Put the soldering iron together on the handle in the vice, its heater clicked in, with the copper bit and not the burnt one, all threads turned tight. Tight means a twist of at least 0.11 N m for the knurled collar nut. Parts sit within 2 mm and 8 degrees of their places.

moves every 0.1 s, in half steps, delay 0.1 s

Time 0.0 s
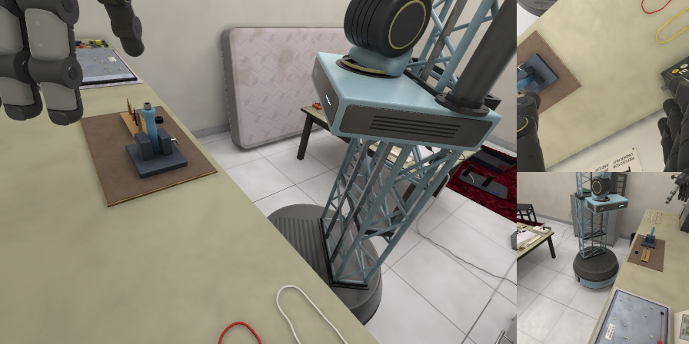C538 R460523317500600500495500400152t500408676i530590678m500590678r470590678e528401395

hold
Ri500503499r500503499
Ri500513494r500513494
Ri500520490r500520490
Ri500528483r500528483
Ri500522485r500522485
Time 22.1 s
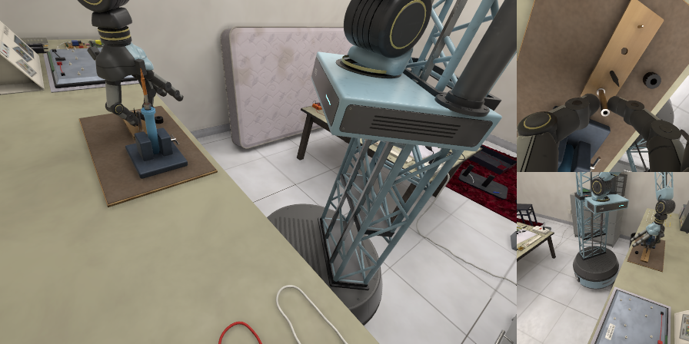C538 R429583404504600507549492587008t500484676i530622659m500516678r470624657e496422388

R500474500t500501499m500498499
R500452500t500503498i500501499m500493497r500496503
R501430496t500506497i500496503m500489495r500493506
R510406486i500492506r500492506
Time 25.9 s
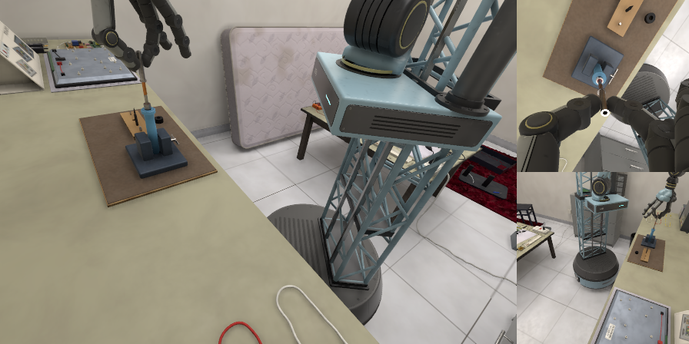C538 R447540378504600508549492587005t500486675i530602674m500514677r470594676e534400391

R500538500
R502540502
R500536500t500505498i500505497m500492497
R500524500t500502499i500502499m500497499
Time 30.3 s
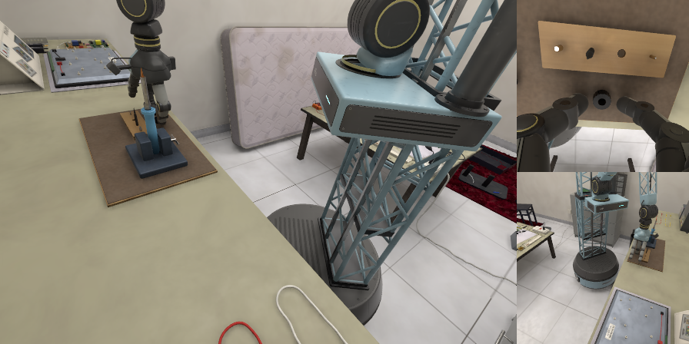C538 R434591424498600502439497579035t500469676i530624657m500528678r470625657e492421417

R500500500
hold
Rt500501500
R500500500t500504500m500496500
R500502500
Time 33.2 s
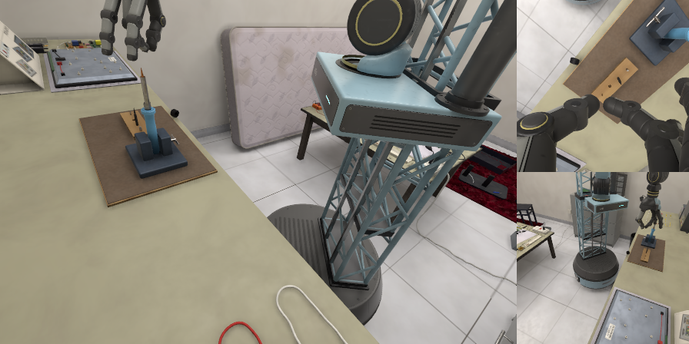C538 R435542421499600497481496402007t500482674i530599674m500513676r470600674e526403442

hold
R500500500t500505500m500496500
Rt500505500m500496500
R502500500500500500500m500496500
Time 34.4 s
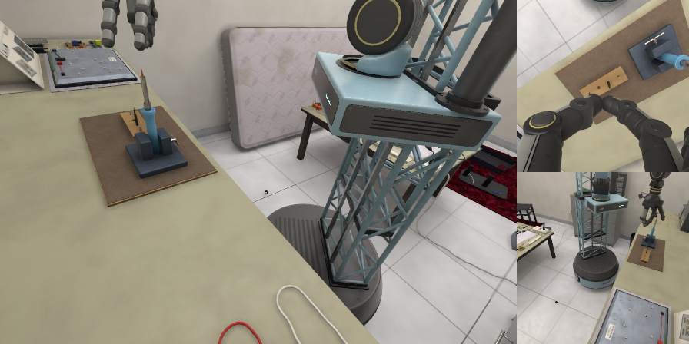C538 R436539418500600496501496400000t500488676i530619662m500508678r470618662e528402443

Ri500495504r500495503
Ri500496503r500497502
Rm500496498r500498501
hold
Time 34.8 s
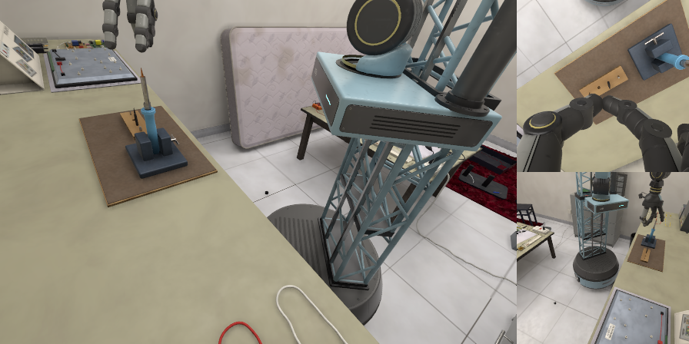C538 R436539418500600496501496400000t500488676i530614666m500508678r470612667e528402443

Ri500499501
Rt500502498
R506500509t500498499i500501499m500500499r500503499
R512500522500502500500t500489500i500506495m500511500r500509494
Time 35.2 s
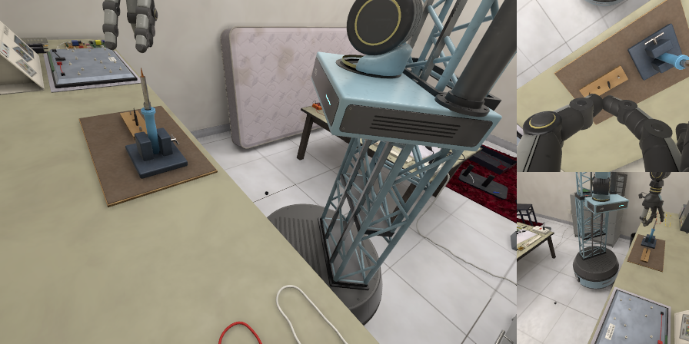C538 R436539418500600496501496400000t500488676i530613667m500508678r470611667e528402443

R523502545500506500500t500482500i500509493m500520500r500512491
R535504567500510500500t500482500i500510491m500520500r500507494
R548506593500514500500t500488500m500513500
R557506609500514500500m500505500r500504496
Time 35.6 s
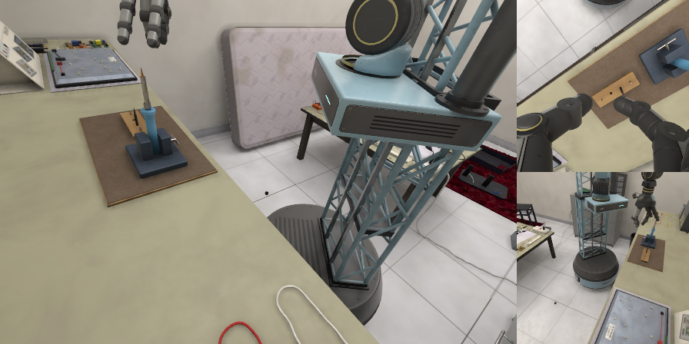C538 R442540430500600496495496400031t500472676i530622660m500526678r470621660e532400443

R563506616500516500500i500505496
R563508616500516500500i500505496
R563512616502516500500
R563516616502516498500i500503497
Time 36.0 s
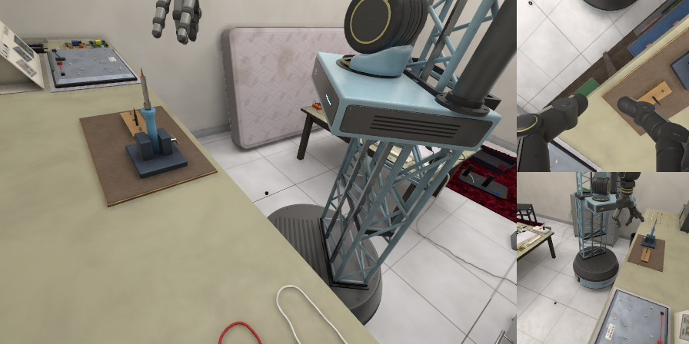C538 R456541455499600496484496401037t500469676i530623659m500529678r470624657e543397445

R564522616502516498500
R564528614502516500500
R565538610502516500500
R565544606502516500500t500501500
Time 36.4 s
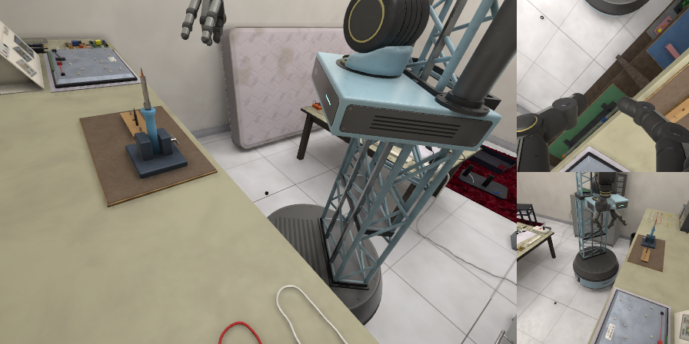C538 R470547480499600496472496404037t500469676i530625657m500529678r470625657e548398450

R564552604502516500500e507518560
R563558600502516500500
R563566596502516500500
R562572592502516500500
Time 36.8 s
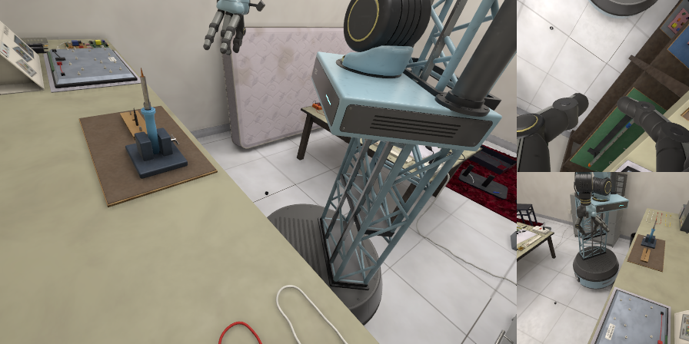C538 R484559502498600496461496408036t500469676i530625657m500529678r470625657e550401463

R563580586502516500500
R562584582502516500500
R559588578502516500500
R557592575502516500500
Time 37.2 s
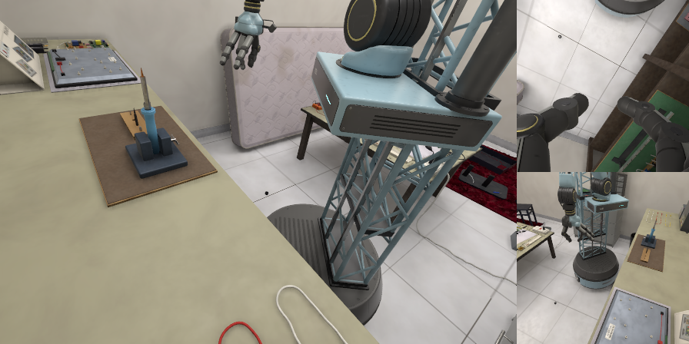C538 R497576521498600496450496414036t500470676i530625657m500529678r470625657e549410480

R557594575502516500500
R557594575502516500500
R557594575502516500500
R557596575502516500500
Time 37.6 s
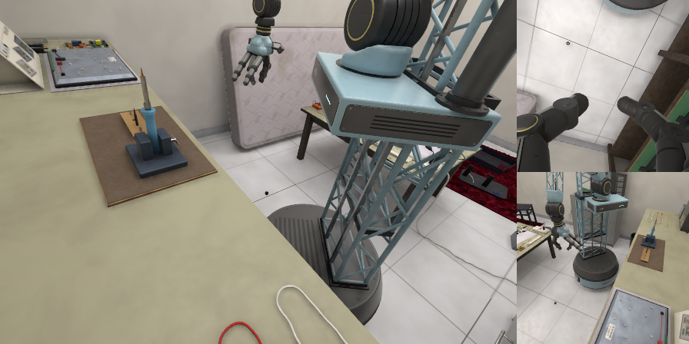C538 R510596537498600496440496420036t500470676i530625657m500529678r470625657e549423498

R557594575502516500500
R557594575502516500500
R558594573502516500500
R556596573502516502500
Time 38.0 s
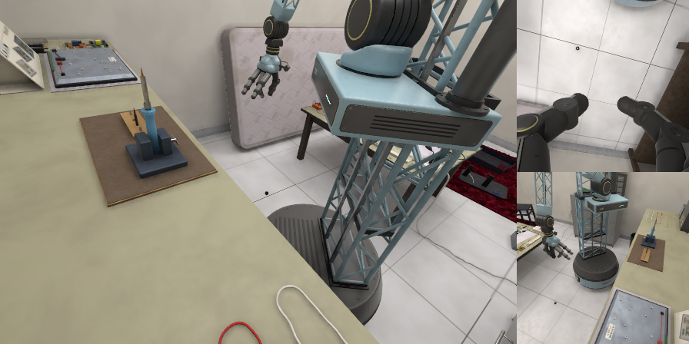C538 R523617553498600496431496428036t500470676i530625657m500529678r470625657e552440515

R554598571502516502500
R551602568502516500500
R546608559502516500500
R541614553502516500500
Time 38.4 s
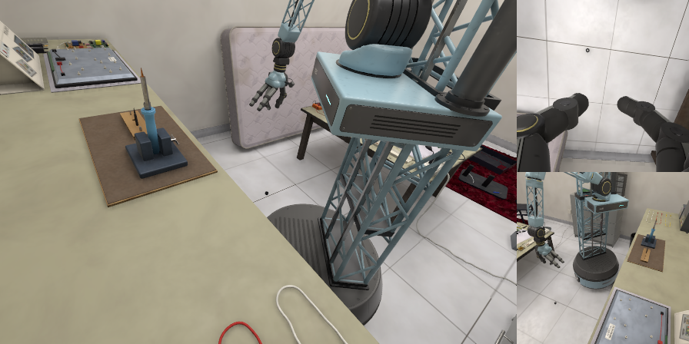C538 R535639568497600497422496437036t500470676i530625657m500529678r470625657e559460529

R533620545502512500500
R527626538
R519628527
R514628520
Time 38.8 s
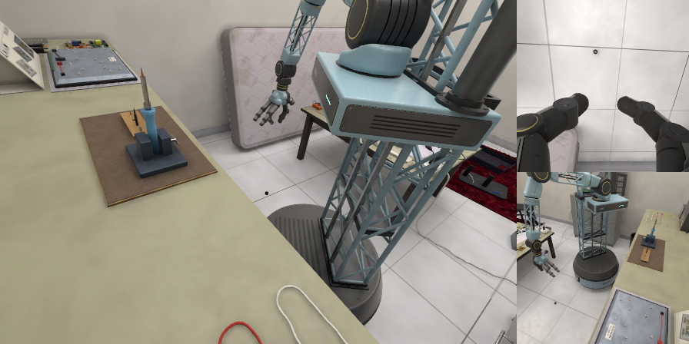C538 R543665577497600496418496443036t500470676i530625657m500529678r470625657e563486539

R506616511504500501500
R501600506
R496570503
R496544501
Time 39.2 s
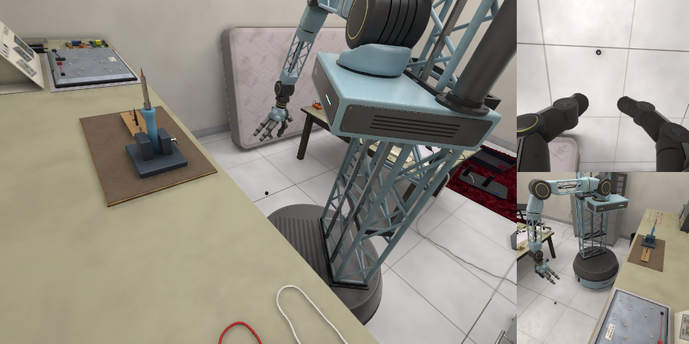C538 R544689580497600497418496443036t500470676i530625657m500529678r470625657e564510543

R498520500
hold
hold
hold
hold
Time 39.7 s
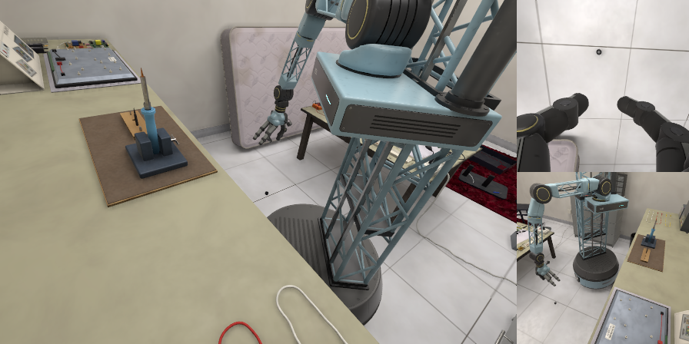C538 R544693580497600498418496443036t500470676i530625657m500529678r470625657e564516543

hold
R498502498
R498510498e492508500
R500518500e492518501
R500526500e498528500
R500532500e502536502
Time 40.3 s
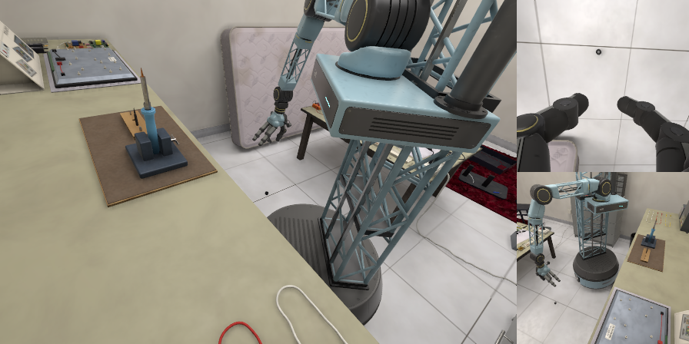C538 R544695580497600498418496443036t500470676i530625657m500529678r470625657e563518543

R500542500e500542500
R500548500e498548500
R500554500e498554500
R502550500e500550500
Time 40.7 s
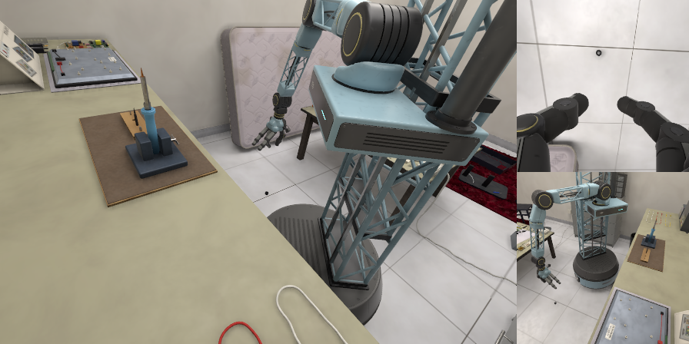C538 R544704580497600498418496443036t500470676i530625657m500529678r470625657e563527543

R500544498e500544500
R500536500e500536500
R500540500e498542500
R500540500e500540500
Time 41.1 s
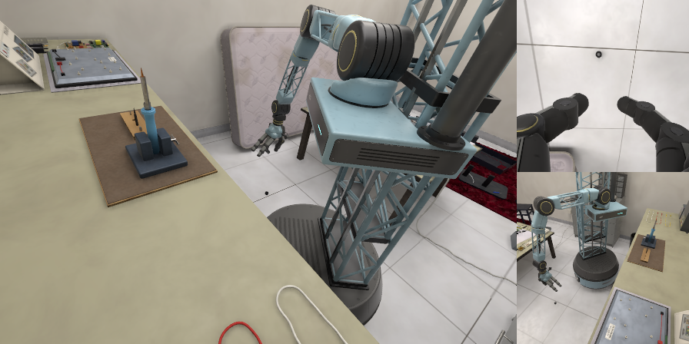C538 R544714580497600498418496443036t500470676i530625657m500529678r470625657e563537543

R500542498e500542500
R500538500e502538502
R500542500e500542500
R500544500e500544500
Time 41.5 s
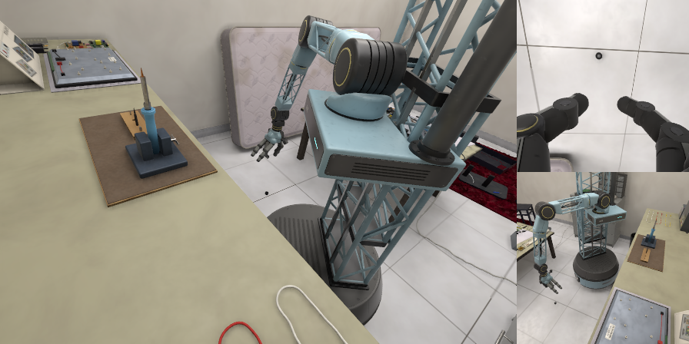C538 R544723580497600498418496443036t500470676i530625657m500529678r470625657e563546543

R500546498e500546500
R500542500e500542500
R500542500e500542500
R500544500e500544500
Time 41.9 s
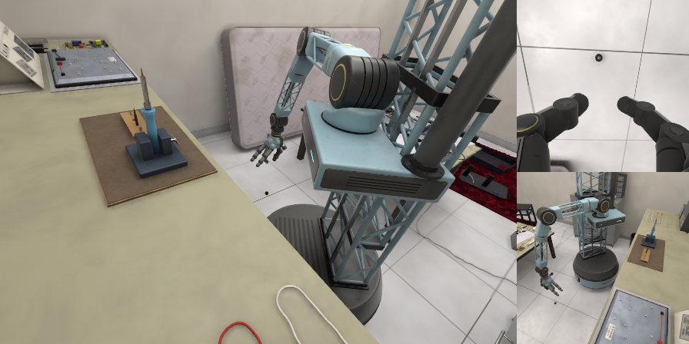C538 R544733580497600498418496443036t500470676i530625657m500529678r470625657e563556543

R500544500e500544500
R500546500e498548500
R500546500e500546500
R500544500e500544500
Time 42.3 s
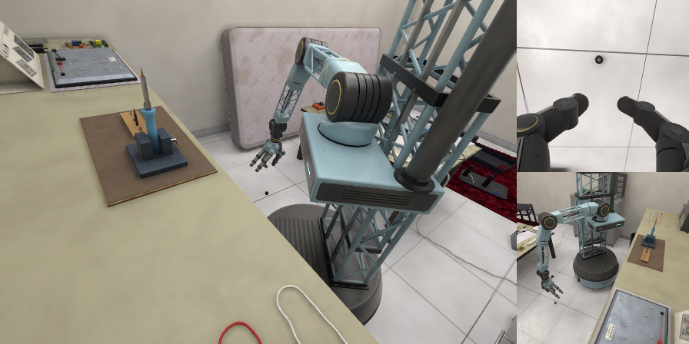C538 R544743580497600498418496443036t500470676i530625657m500529678r470625657e563565543

R500542500e502542502
R500542500e500542500
R500546500e498546500
R500546500e498546500
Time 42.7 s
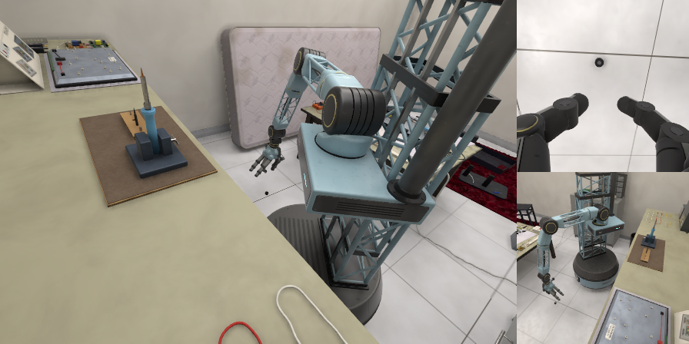C538 R544752580497600498418496443036t500470676i530625657m500529678r470625657e563575543

R502546498e502546502
R500544500e500544500
R500538500e500538500
R500530500e498530500
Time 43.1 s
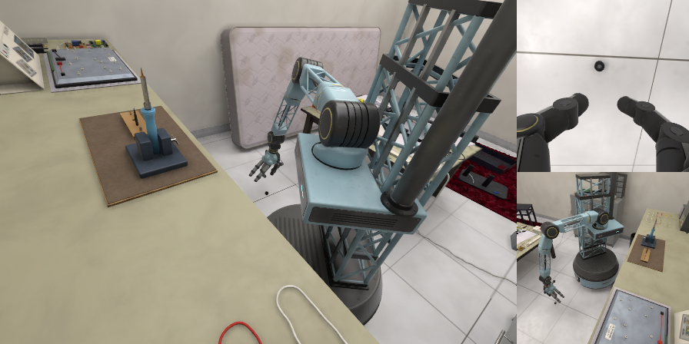C538 R544763580497600498418496443036t500470676i530625657m500529678r470625657e563585543

R500522500e500524500
R500516500
hold
hold
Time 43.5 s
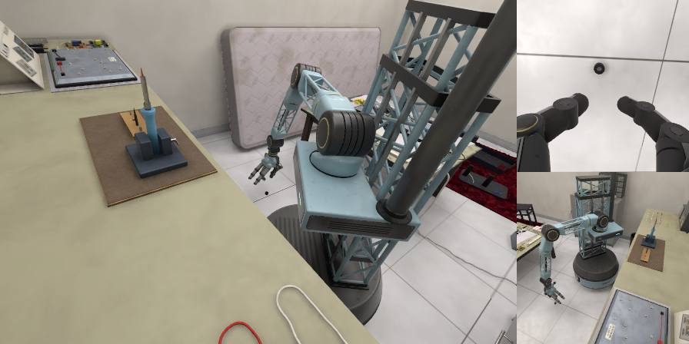C538 R544768580497600498418496443036t500470676i530625657m500529678r470625657e563590543

hold
hold
R500512500
R502528498
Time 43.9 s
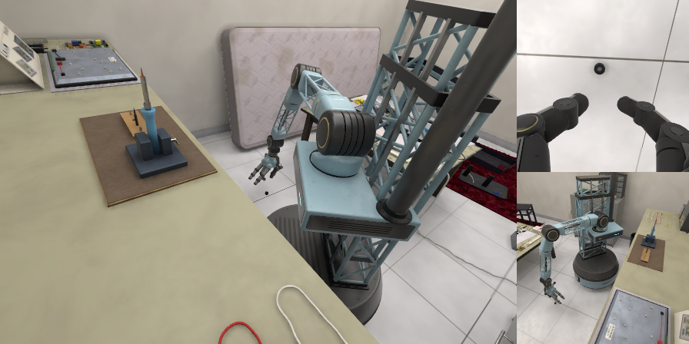C538 R544768580497600498418496443036t500470676i530625657m500529678r470625657e563590543

R505554495
R507574495
R509588492
R507590493
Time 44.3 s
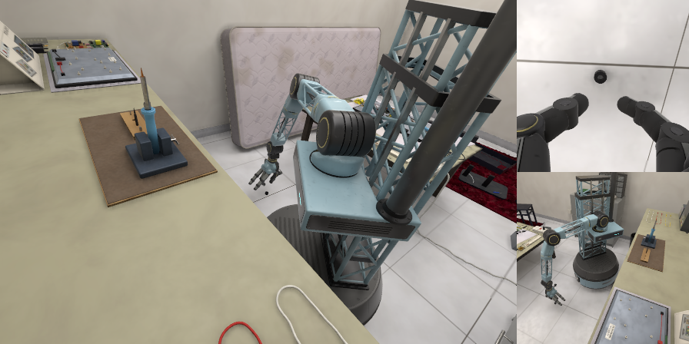C538 R545781579497600498418496443036t500470676i530625657m500529678r470625657e564601542

R505576495
R504558497
R502538500
R500526500
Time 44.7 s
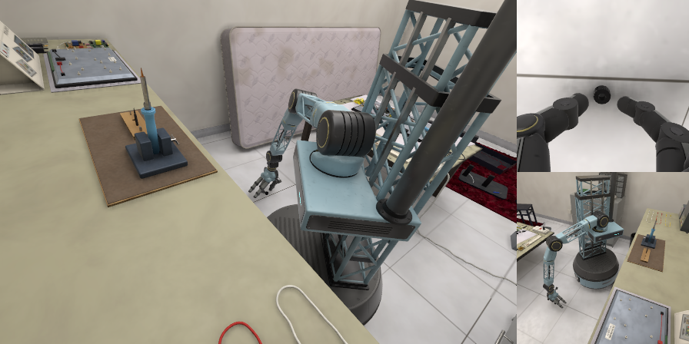C538 R546796578497600498418496443036t500470676i530625657m500529678r470625657e565618540

R500512500
hold
hold
R500500500
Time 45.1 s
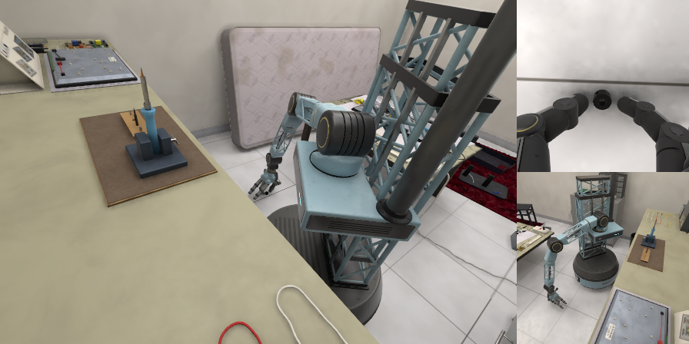C538 R546798578497600498418496443036t500470676i530625657m500529678r470625657e565622539

Rt500501500m500499500
R500504500t500505500m500495500
R500506500
Rm500496500
Rt500504500m500495500
Rt500504500
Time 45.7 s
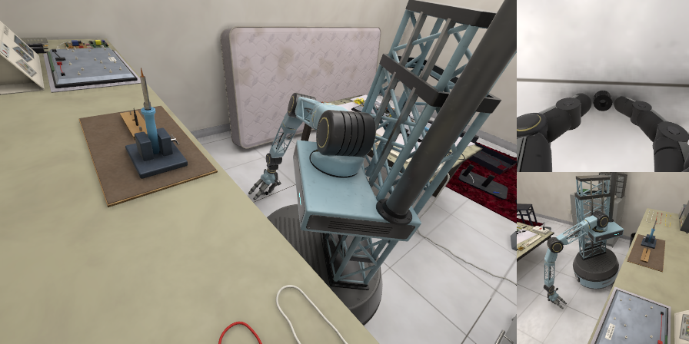C538 R546799578497600498418496443028t500474676i530625657m500524678r470625657e565622539

Rt500504500m500496500
Rt500505500m500495500
hold
Rt500501499m500498499r500500501
